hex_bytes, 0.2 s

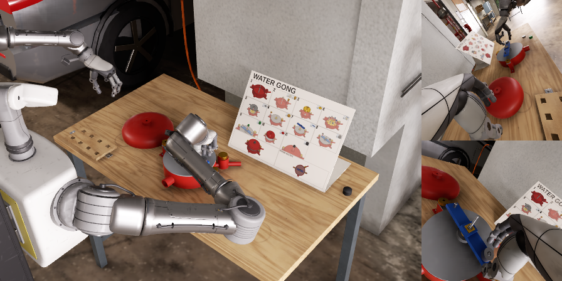R -65 1166 1383, -1 100 0, 37 1 93, 42, tips 14 22 134, 26 80 136, 7 80 136, -11 43 71. L -440 1096 1707, 0 100 0, -98 0 21, 46, tips 13 -19 134, 26 -81 135, 7 -82 136, -11 -43 71. Base. Camera 1273, -2 62 78, 100 3 0

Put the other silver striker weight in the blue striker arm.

7DB7D17198067FF78E9778008008008008008008008008008008008008008008008008008008DD800800800800800800800800800800800800800800800
